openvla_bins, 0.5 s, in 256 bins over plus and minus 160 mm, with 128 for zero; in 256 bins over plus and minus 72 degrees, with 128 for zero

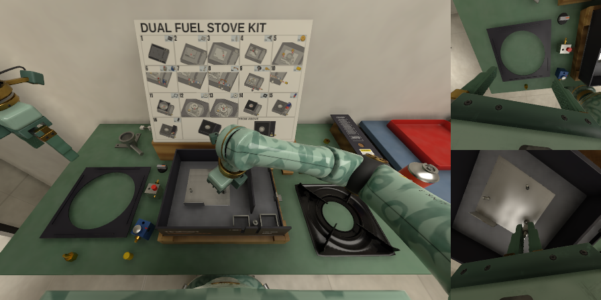R -4 102 483, -15 52 84, 70 -54 46, 10. L -413 -3 381, 0 65 76, 94 26 -22, 110. Base. Head 0 50. Camera 546, 0 -64 -76

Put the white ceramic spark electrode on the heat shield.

128 137 138 128 128 128 0 128 128 128 128 128 128 255 128 128 128 128 128
